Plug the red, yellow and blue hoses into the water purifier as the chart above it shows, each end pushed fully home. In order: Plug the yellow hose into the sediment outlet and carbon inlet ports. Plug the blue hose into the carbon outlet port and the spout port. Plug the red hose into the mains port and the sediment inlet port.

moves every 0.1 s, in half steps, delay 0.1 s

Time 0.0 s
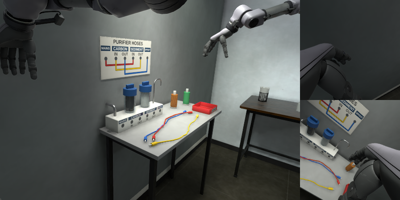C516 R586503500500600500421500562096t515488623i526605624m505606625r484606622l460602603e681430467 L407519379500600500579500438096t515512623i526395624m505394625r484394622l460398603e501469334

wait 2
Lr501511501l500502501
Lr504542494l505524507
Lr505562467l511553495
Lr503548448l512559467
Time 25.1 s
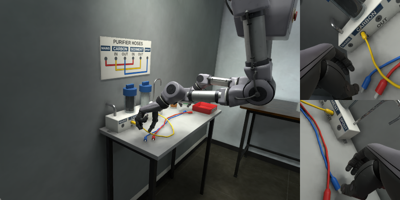C516 R561591547498596527402494517030t515524624i522570626m505569625r489540566l473538559e638531473 L496590443483596479589506455030t515476624i522430626m505431625r489460566l473462560e594529403

R500540500 L504544505500498500500
R498536499 L504542505500498500500
R498528499 L503532502
R498520499 L502522501
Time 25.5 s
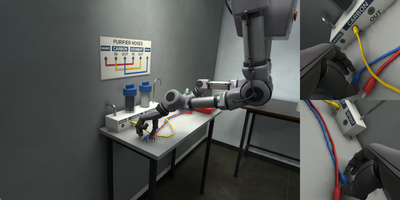C516 R561599547498596527402494517030t515524624i522570626m505569625r489540566l473538559e637531475 L497599444483596479590506456030t515476624i522430626m505431625r489460566l473462560e592530404

R501510498 L502512501
R501504498
Lt501499501
hold
Rt501501500i500497500m500498500 Li500503500m500501501
Rt501504500i499494500m500495500 L501504498t501496500i499506500m500504500
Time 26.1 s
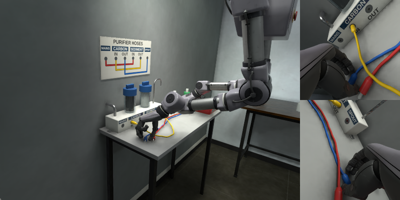C516 R561600547498596527402494517030t514525624i522570626m505569625r489540566l473538559e637531475 L497600444483596479590506456030t514476625i522431626m505431625r489460566l473462560e592530404

R501502498m500495500 Lt501494500i499506500m500505500
Ri499495500m500495500 Lt501494500i500505500m500505500
R498504499t501504500m500496500 L498506499t501493500m500504500
Rt501505500 Lt501494499i500504499m500502499
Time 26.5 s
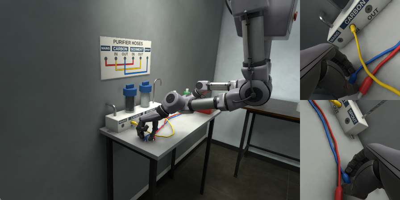C516 R561600546499596527402494517022t514526624i522563626m505563625r489540566l473538559e637531475 L497600444484596479590506456022t514474625i522437626m505436625r489460566l473462560e592530404

Lt503481495i499508497m500507497r500500498l500500498
Rt501502500i500499500 Lt504472490i499512495m500511495r500500497
Rt502517495i499492497m500492497r500500499l500500499 Lt504478493i499512497m500509497r500500497l500500497
Rt504531488i499485494m500486493r500500497l500500497 Lt504484495i499510498m500504499r500500497
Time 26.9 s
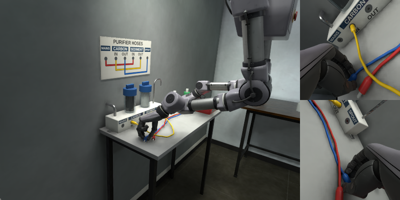C516 R561600546499596527402494517018t514528625i522561626m505561625r489540566l473538559e637532475 L496600444483596479590506456009t513466623i522441624m505444623r489460564l473462558e591530404

R500504500i499484494m500487494 L501504498t504485495i499508497m500502499r500500497l500500498
Rt503516495i499489497m500495498r500500497l500500498 Lt504489497i500506498m500499500r500500497l500500498
Rt503510497i499493498m500498499r500500497l500500498 Lt503493498i500504499m500498501r500500497l500500498
Rt503509497m500499499l500500498 Lt503495499i500503499m500498501r500499497l500500498
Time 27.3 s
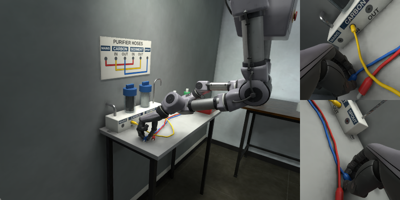C516 R561600546498596527402493517009t514533623i522559625m505555623r489540562l473538556e637532475 L496600444483596479590507456010t513467624i521441625m505443623r489460560l473462555e592530404

Rt503513496i499491497m500497499r500500497l500500498 Lt503491497i500506498m500501500l500499498
Rt504527489i499484494m500491496r500501498l500501498 Lt504477491i499513495m500507496
Rt507539479i498477489m500484491r500501498l500501498 Lt507463481i498521491m500514492r500499500l500499499
Rt507539479i498476489r500501498l500501498 Lt508460478i498523489m500515491r500499499l500499499
